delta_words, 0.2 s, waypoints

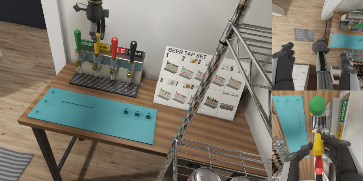R -139 392 794, 0 100 -2, 12 2 99, 26, tips 0 -21 145, 23 18 146, 0 23 147, -23 18 146. L -574 128 760, 0 100 0, 98 0 -17, 126, tips 0 76 145, 23 -74 147, 0 -74 147, -23 -74 147. Base. Camera 671, 8 66 75, 99 -12 0

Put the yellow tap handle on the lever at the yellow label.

R left 1 down 1 cw 27 close 15t500503499i500500500m500494499r500501500 L right 1
